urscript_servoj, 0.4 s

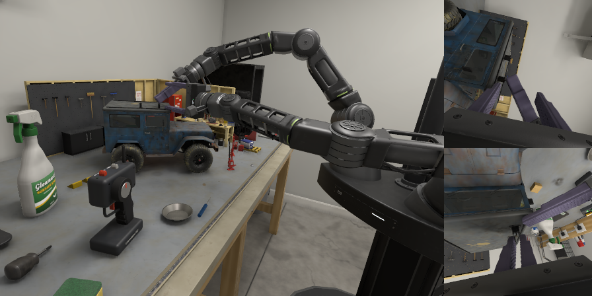R joints 13 23 -26 75 48 43 -75, 683 -492 277, 79 13 -59, -15 99 1, 11. L joints -23 100 84 40 21 -12 147, 649 -465 291, 58 -82 0, -1 0 100, 71. Torso joints 575. Camera 802 454 409, -36 -88 -31, -93 35 8
servoj([0.2201, 0.4075, -0.4525, 1.3018, 0.8453, 0.7456, -1.3096]) # right
rq_move(230) # right
servoj([-0.4060, 1.7488, 1.4623, 0.7025, 0.3646, -0.2034, 2.5694]) # left
rq_move(90) # left
set_torso([0.575])

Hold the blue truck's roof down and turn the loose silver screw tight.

servoj([0.4524, 0.4270, -0.2779, 1.3557, 1.2188, 0.8446, -1.7535]) # right
servoj([-0.4110, 1.7371, 1.4039, 0.6967, 0.4440, -0.2114, 2.5579]) # left
rq_move(82) # left
set_torso([0.574])
